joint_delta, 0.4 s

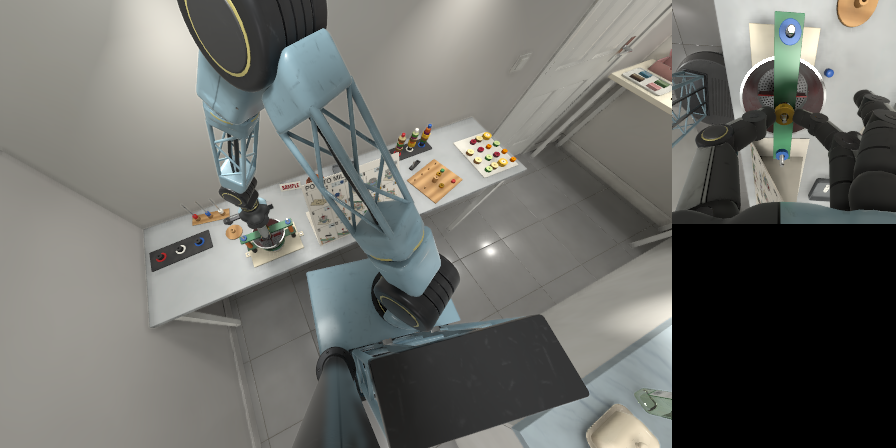R joints -37 36 10 123 -18 20 50, 447 378 181, 3 1 -100, 98 20 3, 19, tips 0 -22 175, 30 95 176, 0 20 177, -30 102 174. Torso joints 702. Base. Camera 2 190 983, 44 -10 -89, -22 -97 0

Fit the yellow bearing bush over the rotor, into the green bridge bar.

R498506497500498494501485t500529486i500500500m500457476r500498501 B500500500
